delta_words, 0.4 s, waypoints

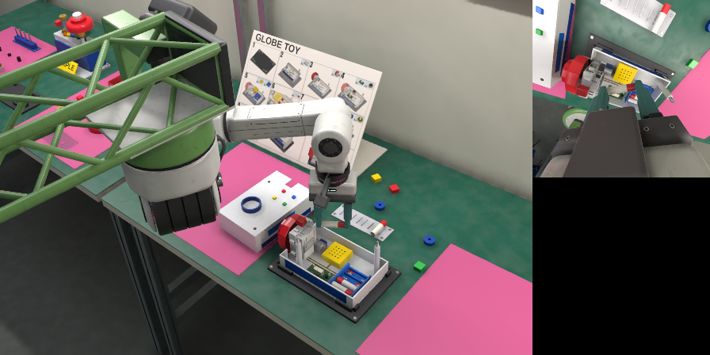R 66 949 986, 0 100 1, 99 0 -15, 49. Base. Camera 1068, -5 64 77, 100 8 0

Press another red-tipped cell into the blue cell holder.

R right 27 down 26 near 78 cw 32 close 5 B500500500
